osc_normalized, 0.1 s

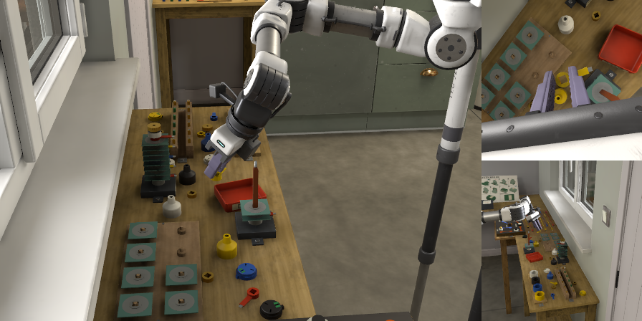R 761 205 167, 40 -30 -87, -61 -79 0, 20. Base. Camera 795 1219 737, -7 -87 -48, -100 8 0

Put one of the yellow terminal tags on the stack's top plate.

[-0.019, -0.009, 0.031, 0.005, -0.001, -0.111, 0.81, 0.000, 0.000, 0.000]
